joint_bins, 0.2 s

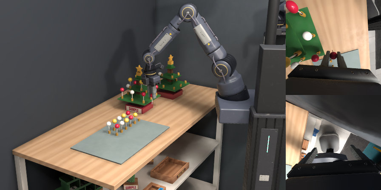R joints -24 9 5 103 -19 79 35, 358 -118 360, 0 0 -100, 0 -100 0, 110. L joints 68 17 -21 104 9 46 -141, 92 580 135, 2 -9 -100, -74 -67 5, 23. Torso joints 573. Base. Camera -2098 464 962, 93 7 -35, 8 -100 0

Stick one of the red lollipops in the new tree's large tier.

128 128 128 128 128 128 128 255 104 117 131 144 112 121 155 51 128 128 128 128
